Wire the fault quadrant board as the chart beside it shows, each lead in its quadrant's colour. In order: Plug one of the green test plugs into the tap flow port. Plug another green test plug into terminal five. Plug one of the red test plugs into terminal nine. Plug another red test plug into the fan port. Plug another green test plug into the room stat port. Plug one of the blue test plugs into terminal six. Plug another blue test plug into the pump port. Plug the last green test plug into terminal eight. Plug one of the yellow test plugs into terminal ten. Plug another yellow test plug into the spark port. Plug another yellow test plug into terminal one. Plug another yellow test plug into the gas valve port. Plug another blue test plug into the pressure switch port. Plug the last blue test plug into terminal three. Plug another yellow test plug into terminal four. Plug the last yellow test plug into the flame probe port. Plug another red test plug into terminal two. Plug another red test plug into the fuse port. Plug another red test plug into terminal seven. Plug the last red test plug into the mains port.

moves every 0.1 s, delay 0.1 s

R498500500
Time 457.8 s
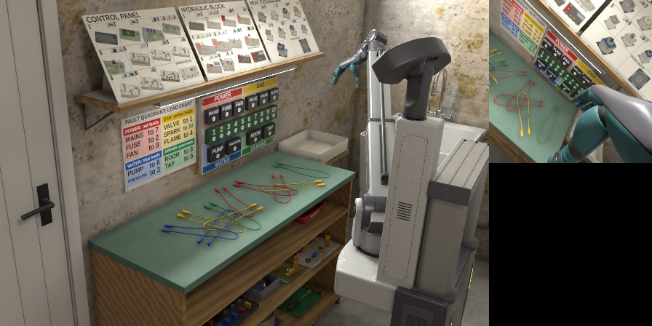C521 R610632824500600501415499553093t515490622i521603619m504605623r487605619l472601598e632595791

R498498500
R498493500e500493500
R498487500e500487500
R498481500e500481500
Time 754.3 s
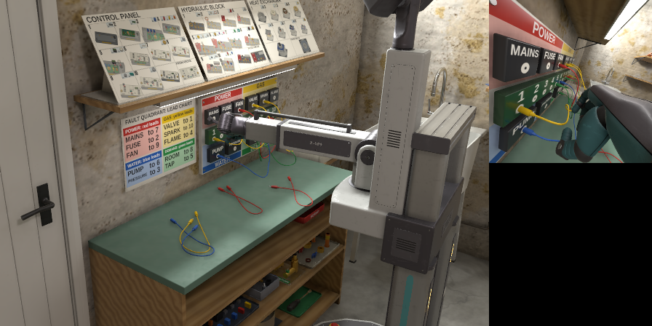C521 R486692802484586548559469575016t517523605i517573605m506536586r492532578l482532570e502659745

R473528460497503505500
R473528460497503504500
R473527460496503504500
R473527460496503505500
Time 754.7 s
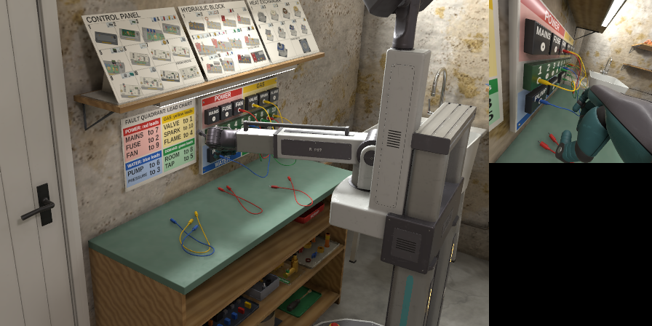C521 R474704785481587546564475573020t516521606i517575605m506536586r492532578l482532570e492667732

R474527461496503505500
R474528461496503504500
R473527460497503504500
R473527460497503505500
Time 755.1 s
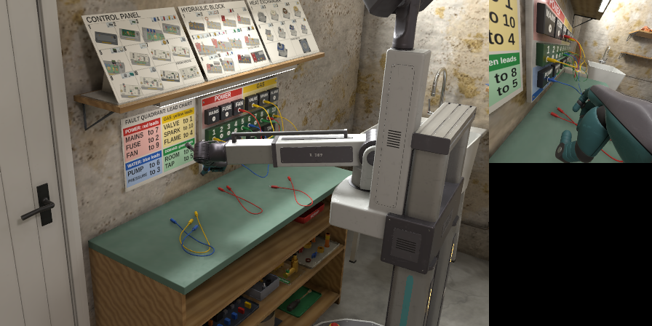C521 R463716767477587543569483570020t516521606i517575605m506536586r492532578l482532570e482675719

R474527461496503505500
R474528461496503504500
R474527461497503504500
R474527460497503505500
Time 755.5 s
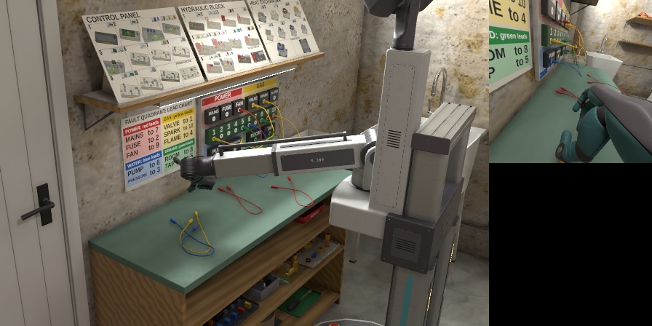C521 R451728750473587541573490567020t516521606i517575605m506536586r492532578l482532570e471684706

R474528460496503505500
R474526462496503505500
R475525463497503504500
R481520470497502503500
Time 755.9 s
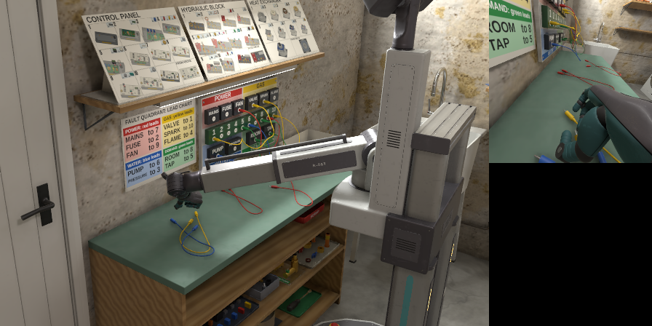C521 R440739732469587540577498564020t516521606i517575605m506536586r492532578l482532570e460693692

R486514480498501503500
R493507490
R498502497
hold
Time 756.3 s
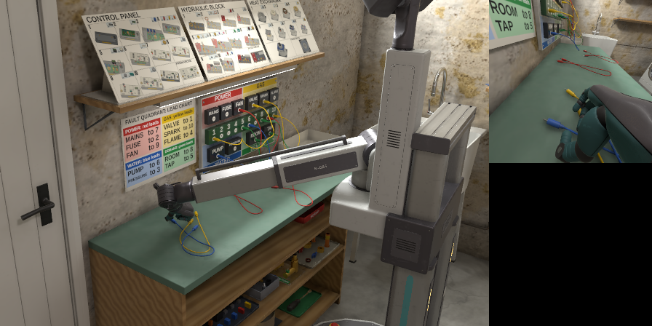C521 R433746722467586539579502562020t516521606i517575605m506536586r492532578l482532570e454698685

hold
R497507507499500500500t500501499i500498500
R493514513499499500500t501505498i501495500
R491518516
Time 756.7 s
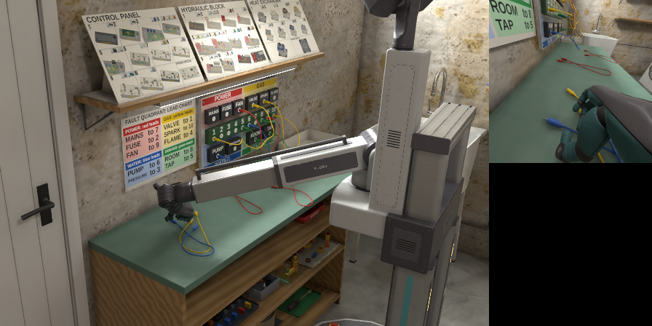C521 R433747723467586538578503562020t516521605i517575605m506536586r492532578l482532570e454698685

R491517515499499500500t501504499i501495500
R493513511t500503500i500495500
R495510507t500502500i500495500
R498509505t500502500i500495499
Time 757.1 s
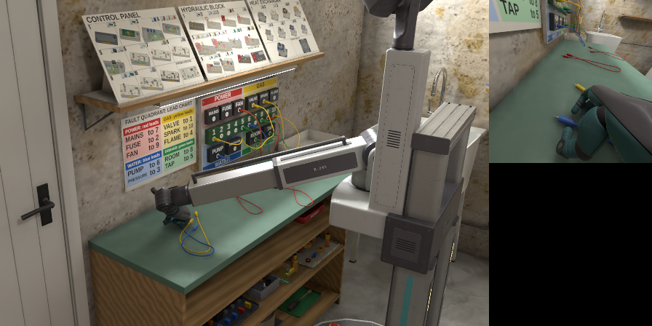C521 R429754728467587537578503563011t517526604i518569605m506536586r492532578l482532570e450704690

R499508503t501503500i501495499
R500507501t500503500i500496500
Rt500503500i500497501
Rt499503500i500497501
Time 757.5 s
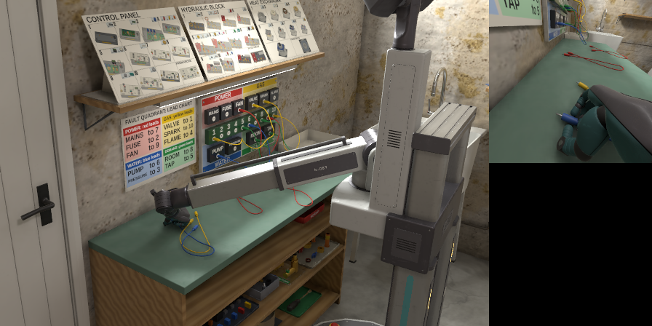C521 R429756729466587537578503563005t518529604i519562603m506536586r492532578l482532570e450706691

Rt499504501i500497501
R499504501t499504500i500497500
R499503501t499505500i501496500
Rt499502500i500500501
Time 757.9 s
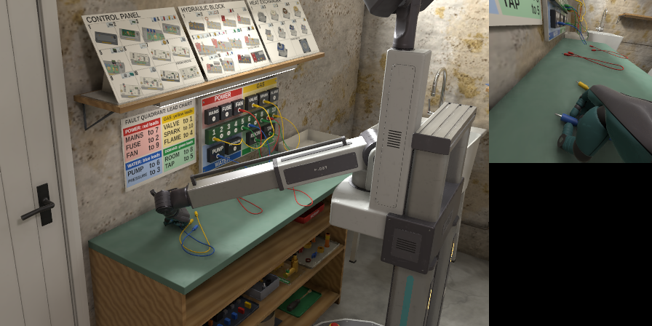C521 R429756729466587537578503563000t519532604i519558603m506536586r492532578l482532570e450706691

Rt499507497i501494497m500500498r500499498l501500499
Rt500515493i502487492m500498496r500499496l501499496
Rt501519489i504483487m500498496l502499496
Rt501519489m500498496r500499496l502499496
